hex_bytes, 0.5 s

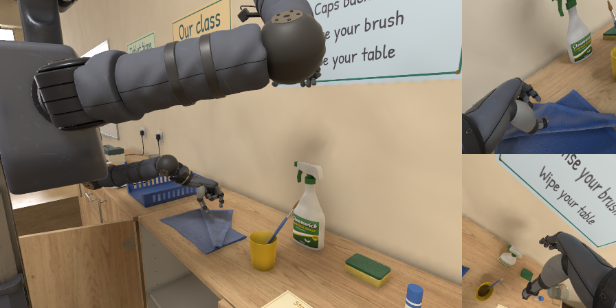R 158 -31 742, 0 100 0, 79 0 61, 96, tips 15 -12 123, 21 106 124, 4 106 125, -13 107 122, -28 104 102. L -68 384 911, 27 96 -5, -84 21 -49, 21, tips 15 -21 124, 15 -72 125, 6 -43 74, -10 -41 66, -21 -39 59. Camera 1283, 0 21 98, 100 2 0

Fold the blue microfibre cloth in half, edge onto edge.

8008008008008008000008008008008008008008008008008008008008008008003AC4278395D66738F0C6D800800800800800800800800800800800800800800800
